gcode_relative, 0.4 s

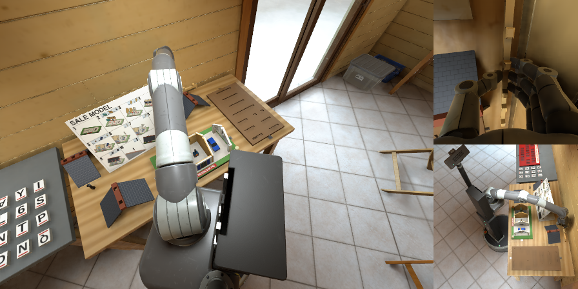R 390 -737 58, 13 -14 -98, 67 -72 20, 6, tips 0 -17 175, 30 13 177, 0 13 177, -30 12 178. Base. Head -80 57. Camera -48 86 811, 9 -54 -84, -99 -17 0

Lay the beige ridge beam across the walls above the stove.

G91 G1 X-49.7 Y-0.1 Z80.2 A0.3 B0.3 C0.0 S0.0
